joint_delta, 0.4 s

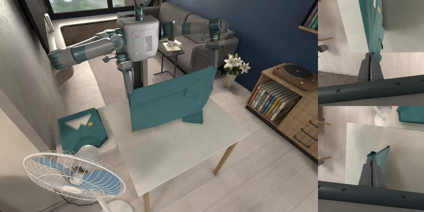R joints 97 57 -74 120 -95 97 -29, 587 -305 382, 36 0 -93, -93 0 -36, 4. L joints 98 59 -75 119 85 -96 -32, 589 322 384, 37 0 -93, -93 1 -37, 4. Torso joints 701. Base. Camera 1283 -526 968, -62 37 -70, 48 87 3

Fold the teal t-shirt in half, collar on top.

R477532494570528502543496 L485534484568528502540498 B500500500
